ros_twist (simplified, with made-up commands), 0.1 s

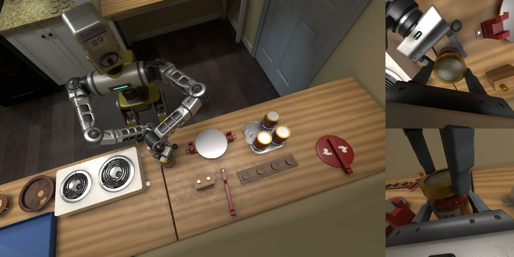R 468 142 68, 92 33 -21, 34 -94 0, 77. L 462 140 125, 0 0 -100, 55 83 0, 73. Base. Camera 796 304 1030, -45 1 -89, 21 97 -9

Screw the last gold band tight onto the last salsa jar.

right_twist: {linear: {x: 0.000, y: 0.000, z: 0.000}, angular: {x: 0.00, y: 0.00, z: 0.00}}
right_gripper: {position: 0.060}
left_twist: {linear: {x: -0.007, y: 0.007, z: -0.001}, angular: {x: 0.00, y: 0.00, z: -1.94}}
left_gripper: {position: 0.060}
cmd_vel: {linear: {x: 0.000, y: 0.000}, angular: {z: 0.00}}
